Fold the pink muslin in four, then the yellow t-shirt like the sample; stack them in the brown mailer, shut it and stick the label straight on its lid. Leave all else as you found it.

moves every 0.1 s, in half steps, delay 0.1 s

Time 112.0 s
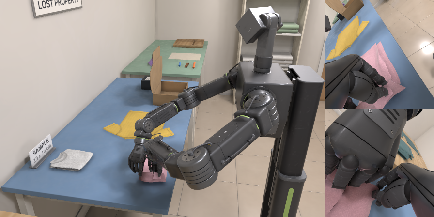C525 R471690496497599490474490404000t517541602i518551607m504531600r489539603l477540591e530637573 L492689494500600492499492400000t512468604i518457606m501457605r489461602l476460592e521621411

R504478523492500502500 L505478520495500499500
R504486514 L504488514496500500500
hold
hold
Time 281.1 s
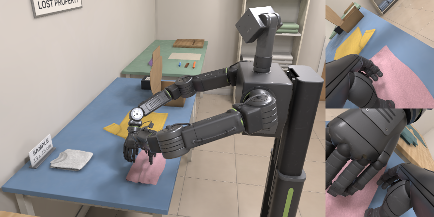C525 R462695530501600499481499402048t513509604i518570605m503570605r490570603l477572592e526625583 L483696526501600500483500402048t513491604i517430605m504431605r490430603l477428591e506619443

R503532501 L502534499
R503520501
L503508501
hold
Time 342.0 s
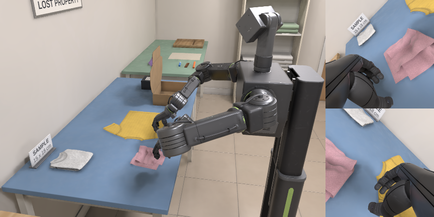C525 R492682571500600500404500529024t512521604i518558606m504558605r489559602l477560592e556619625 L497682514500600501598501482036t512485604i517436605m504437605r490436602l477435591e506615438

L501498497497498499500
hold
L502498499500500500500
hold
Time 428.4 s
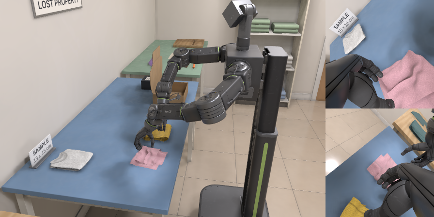C525 R497678578502599514482514403052t513507605i518572605m504572605r489573603l478570593e525607660 L476682534517598496597482482044t513489604i518433605m503432605r489432602l477430591e541608481

L497548511504500519500
Rl499502499 L497550511504500519500
L498552508503500517500
L498550508502500515500
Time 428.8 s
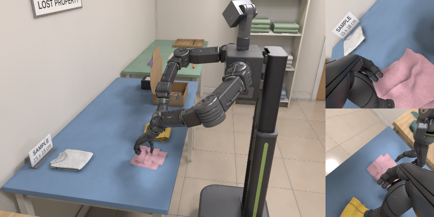C525 R497678578502599514482514403052t513507605i518572605m504572605r489573603l478570593e525607660 L474691536507600498598493482044t513489604i518433605m503432605r489432602l477430591e541611482

Rl500501500 L499544505501500513500e490520511
L500536504502500511500
L502522503
Rl500502499
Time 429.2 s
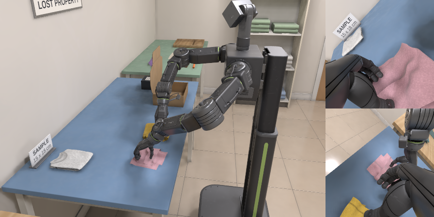C525 R497679578502599514482514403052t513507605i518572605m504572605r489573603l478570593e525608660 L473699536500600500598500482044t513489604i518433605m503432605r489432602l477430591e539615484

Rl499502499
hold
Rl500501500
hold
hold
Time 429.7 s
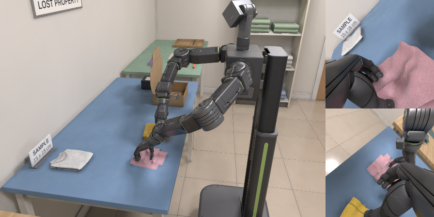C525 R497678578502599514482514403052t513507605i518572605m504572605r489573603l478570593e525608660 L473700536499600500598501482044t513489604i518433605m503432605r489432602l477430591e539616484

Rl499502499
Rl499502499
L502496503
Rl500501500
hold
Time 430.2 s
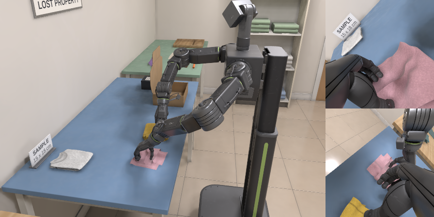C525 R497678578502599514482514403052t513507605i518572605m504572605r489573603l478570593e525608660 L473700536499600500598501482044t513489604i518433605m503432605r489432602l477430591e539616484

hold
Rl500502499
L503500501
Rl499504499
Rl500501500
Rl500501499 L501500502
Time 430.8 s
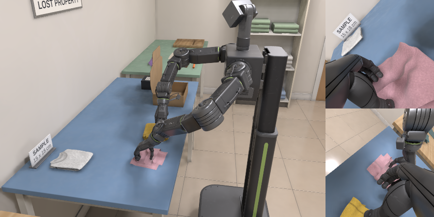C525 R497678578502599514482514403052t513507605i518572605m504572605r489573603l478570593e525608660 L473700537499600500598501482044t513489604i518433605m503432605r489432602l477430591e539616484

Rl499502499
Rl499502499
Rl499504499
L503498501
hold
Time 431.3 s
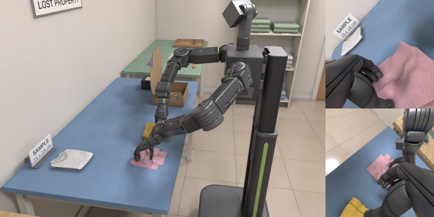C525 R497678578502599514482514403052t513507605i518572605m504572605r489573603l478571593e525608660 L473700537499600500598501482044t513489604i518433605m503432605r489432602l477430591e539616484

Rl500501499
Rl500501499
Lt500503500i500497501m500497500r500497500l500497500
Rl500501500 L505500501t500508500i500491501m500491500r500492500l500492499
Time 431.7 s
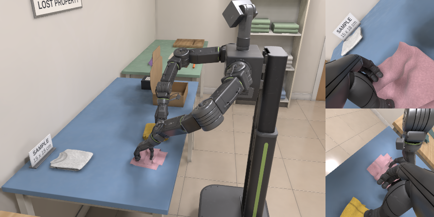C525 R497678578502599514482514403052t513507605i518572605m504572605r489573603l478571593e525608660 L473700536499600500598501482044t513489604i518432605m503432605r489432602l477430591e539616484

L507500500t500512500i500488500m500487500r500488500l500489498
L509500499t500510500
Rl499502499 L509498499m500495500
Rl499502499 L509500499i500498500r500498500
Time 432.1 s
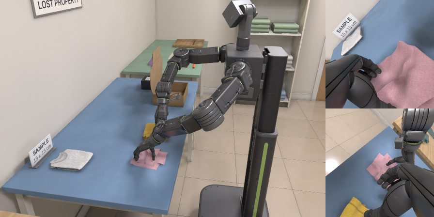C525 R497678578502599514482514403052t513507605i518572605m504572605r489573603l478572593e525608660 L474700536499600500598501482068t513501605i518420605m503420605r489420602l477419589e539616484

L510500501
Rl500501500 L510502501
L510502501
L509502499
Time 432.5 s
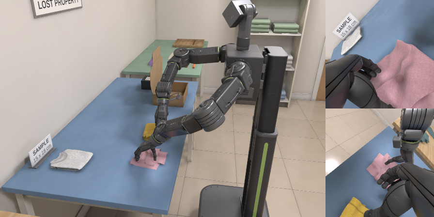C525 R497678578502599514482514403052t513507605i518572605m504572605r489573603l478571593e525608660 L475701536499600500598501482071t513502605i518419605m503419605r489419602l477419589e540616483

Rl500502499 L509500499
Rl499502499
L505500501
Rl500501500 Lm500501500
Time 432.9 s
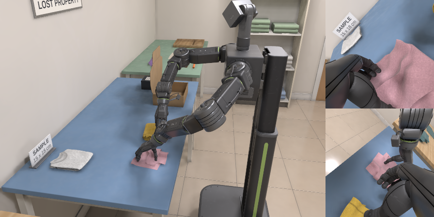C525 R497678578502599514482514403052t513507605i518572605m504572605r489573603l477571593e525608660 L476701536499600500598501482071t513502605i518419605m503419605r489419602l477419589e541616483

hold
hold
Rl499502499 L503494501t500495500i500506500m500506500r500505500l500504502
L503486501t500489500i500511500m500511500r500510500l500509503
L500482500t500494500i500503500m500504500r500506500
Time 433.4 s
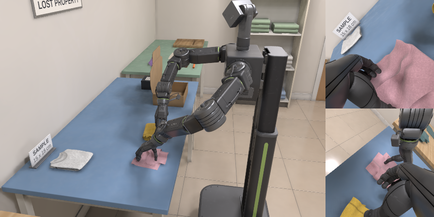C525 R497679578502599514482514403052t513507605i518572605m504572605r489573603l477571593e525608660 L477700536499600500598501482064t513499605i518423605m503422605r489422602l477421590e541616483

Rl500501500 L500482500501502502500t501485500i500507500m500504500r500506500l500505501
Rl500501500 L502486499t502471495i500515499m500508499r500505500l500504500
L502488499t503463490i499521497m500512498r500505500
Rl500502499 L498490497t499508500i500499500m500502500r500502500l500501500
